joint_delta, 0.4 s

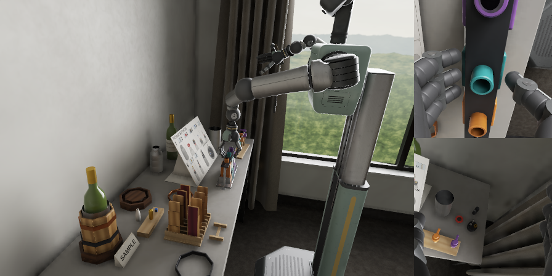R joints 102 132 -68 141 -58 2 170, 379 -525 1369, 86 -9 -50, 16 -89 43, 126, tips 0 -75 145, 23 74 147, 0 74 147, -23 74 147. L joints 74 -8 -108 64 -69 -9 164, 486 -93 918, 3 1 -100, -100 0 -3, 48, tips 0 34 145, 23 -32 147, 0 -32 147, -23 -32 147. Torso joints 916. Base. Camera 299 1258 1533, 21 -91 -36, -97 -24 3

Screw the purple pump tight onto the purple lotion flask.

R439454444468500463226486t500512500i500489500m500489500r500489500 L532587526655492430566499t500500500i500500500m500500500r500500500 B500500500
